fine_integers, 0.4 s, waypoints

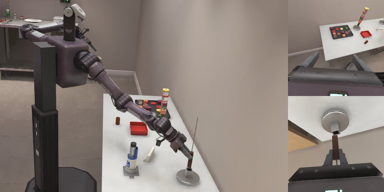R 272 -896 145, 48 -56 -67, 76 65 0, 19. L 397 308 374, 47 -57 -67, -78 -63 0, 110. Base. Camera -775 -1714 950, 61 70 -37, 78 -62 10
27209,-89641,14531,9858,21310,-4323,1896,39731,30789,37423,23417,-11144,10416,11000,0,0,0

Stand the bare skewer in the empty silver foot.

27538,-89746,14122,8516,21798,-3712,0,39737,30832,37409,23407,-11141,10432,11000,0,30,-3
